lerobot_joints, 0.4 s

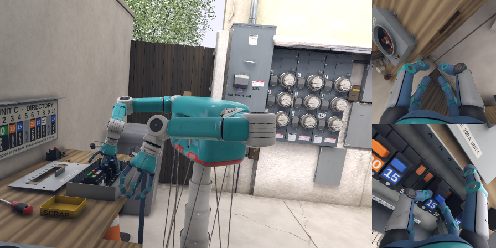R joints 79 39 -85 97 -109 80 17, 486 -153 74, 20 -14 -97, -51 -86 2, 17, tips 0 -13 120, 76 0 122, 0 17 121, -75 0 122. L joints 67 82 -67 113 -109 71 -70, 501 391 184, 42 9 -90, -45 -85 -29, 27, tips 0 21 123, 21 0 123, 0 -20 123, -21 0 123. Torso joints 500. Base. Camera 693 1050 521, -47 -87 -17, -88 46 9
{"right_j1.pos": 79.1, "right_j2.pos": 39.5, "right_j3.pos": -84.8, "right_j4.pos": 96.9, "right_j5.pos": -109.3, "right_j6.pos": 80.5, "right_j7.pos": 17.0, "right_grip.pos": 13, "right_thumb_x.pos": 0.0, "right_thumb_y.pos": -13.1, "right_thumb_z.pos": 120.1, "right_index_x.pos": 75.7, "right_index_y.pos": 0.0, "right_index_z.pos": 121.9, "right_middle_x.pos": 0.0, "right_middle_y.pos": 17.3, "right_middle_z.pos": 121.4, "right_ring_x.pos": -75.3, "right_ring_y.pos": 0.0, "right_ring_z.pos": 122.1, "left_j1.pos": 67.1, "left_j2.pos": 82.1, "left_j3.pos": -66.6, "left_j4.pos": 112.6, "left_j5.pos": -108.8, "left_j6.pos": 70.6, "left_j7.pos": -70.2, "left_grip.pos": 22, "left_thumb_x.pos": 0.0, "left_thumb_y.pos": 20.6, "left_thumb_z.pos": 123.4, "left_index_x.pos": 20.8, "left_index_y.pos": 0.0, "left_index_z.pos": 123.2, "left_middle_x.pos": 0.0, "left_middle_y.pos": -20.1, "left_middle_z.pos": 122.8, "left_ring_x.pos": -20.8, "left_ring_y.pos": 0.0, "left_ring_z.pos": 123.2, "t1.pos": 500.0, "forward.pos": 0.0, "left.pos": 0.0, "turn_left.pos": 0.0}

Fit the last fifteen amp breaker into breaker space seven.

{"right_j1.pos": 79.5, "right_j2.pos": 40.0, "right_j3.pos": -84.3, "right_j4.pos": 97.6, "right_j5.pos": -108.5, "right_j6.pos": 81.0, "right_j7.pos": 16.9, "right_grip.pos": 2, "right_thumb_x.pos": 0.0, "right_thumb_y.pos": 14.0, "right_thumb_z.pos": 99.1, "right_index_x.pos": 75.6, "right_index_y.pos": 0.0, "right_index_z.pos": 122.0, "right_middle_x.pos": 0.0, "right_middle_y.pos": -24.7, "right_middle_z.pos": 85.2, "right_ring_x.pos": -75.5, "right_ring_y.pos": 0.0, "right_ring_z.pos": 122.0, "left_j1.pos": 67.1, "left_j2.pos": 82.3, "left_j3.pos": -66.6, "left_j4.pos": 112.7, "left_j5.pos": -108.8, "left_j6.pos": 70.6, "left_j7.pos": -70.1, "left_grip.pos": 22, "left_thumb_x.pos": 0.0, "left_thumb_y.pos": 21.3, "left_thumb_z.pos": 122.6, "left_index_x.pos": 20.6, "left_index_y.pos": 0.0, "left_index_z.pos": 122.8, "left_middle_x.pos": 0.0, "left_middle_y.pos": -20.5, "left_middle_z.pos": 123.0, "left_ring_x.pos": -20.7, "left_ring_y.pos": 0.0, "left_ring_z.pos": 122.8, "t1.pos": 500.4, "forward.pos": 0.2, "left.pos": 0.0, "turn_left.pos": 0.0}
